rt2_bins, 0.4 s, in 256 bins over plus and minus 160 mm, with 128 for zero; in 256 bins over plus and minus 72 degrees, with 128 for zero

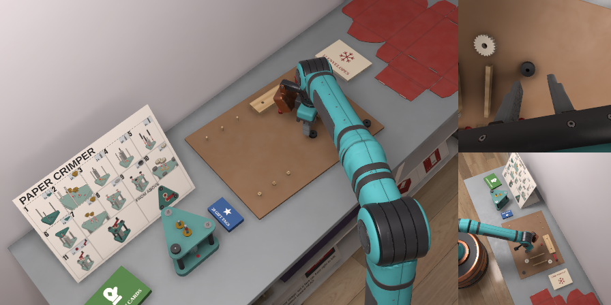R 749 -114 67, 0 1 -100, -69 72 1, 38. Camera -152 376 1403, 55 -14 -82, -34 -94 -7

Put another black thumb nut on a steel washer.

0 129 127 127 128 128 129 167
